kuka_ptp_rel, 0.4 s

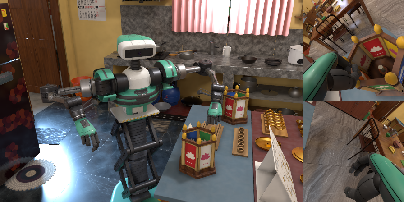R joints 102 104 -89 122 92 -63 3, 396 -400 332, 0 0 -100, 96 26 0, 34, tips 15 22 124, 24 71 125, 6 71 125, -10 40 66, -21 39 60. L joints 69 94 -70 122 100 -50 -19, 404 298 259, 0 0 -100, -73 69 0, 0, tips 35 -65 102, 21 -42 64, 5 -41 66, -10 -37 60, -22 -37 55. Torso joints 316. Base. Camera 1490 -625 1031, -82 41 -40, 45 89 -2

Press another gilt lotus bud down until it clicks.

R: PTP_REL {A1 0.06, A2 0.32, A3 0.09, A4 0.38, A5 -0.01, A6 -0.06, A7 0.07}
R: GRIP(34.7)
L: PTP_REL {A1 0.57, A2 -14.02, A3 1.67, A4 -7.89, A5 -7.69, A6 -3.74, A7 7.03}
L: SET_middle({middle_x 0.0, middle_y 0.9, middle_z -0.8})
